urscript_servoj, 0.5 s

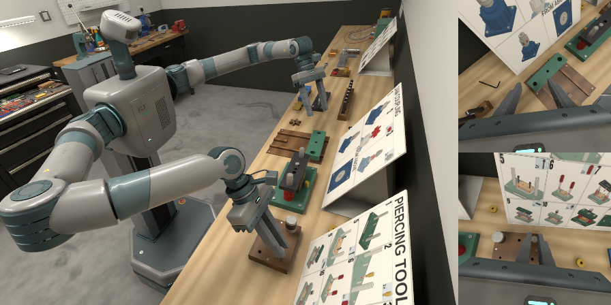R joints 105 48 -104 105 -109 70 66, 727 -293 73, 51 -5 -86, -9 -100 0, 16. L joints 93 59 -78 99 -88 75 5, 693 326 129, 40 -29 -87, -59 -81 0, 70. Torso joints 594. Base. Camera 815 -636 629, -41 70 -59, 89 44 -10
servoj([1.8412, 0.8417, -1.8192, 1.8286, -1.9049, 1.2298, 1.1549]) # right
rq_move(223) # right
servoj([1.6310, 1.0273, -1.3567, 1.7284, -1.5407, 1.3087, 0.0792]) # left
rq_move(116) # left
set_torso([0.594])
set_base([0.000, 0.000, 0.0000])

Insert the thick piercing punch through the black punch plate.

servoj([1.9459, 0.7777, -1.7641, 1.8149, -1.7507, 1.2698, 1.0124]) # right
rq_move(255) # right
servoj([1.6296, 1.0279, -1.3571, 1.7288, -1.5412, 1.3072, 0.0788]) # left
set_torso([0.595])
set_base([0.000, 0.000, 0.0001])
